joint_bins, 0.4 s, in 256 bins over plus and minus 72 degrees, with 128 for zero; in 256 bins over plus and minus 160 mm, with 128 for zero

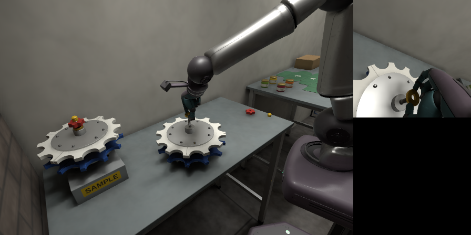R joints 0 14 31 106 -51 58 95, 499 107 1026, -1 -1 -100, 77 -63 0, 17, tips 18 24 106, 17 68 108, 6 45 63, -10 42 56, -22 42 51. Torso joints 646. Base. Camera 128 619 1374, 57 -67 -48, -79 -61 -8

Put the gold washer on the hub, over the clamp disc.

126 131 127 131 124 124 134 4 127 128 128 128 128 128 128 128 128 128 128 128 128 128 128 128 128 128 128
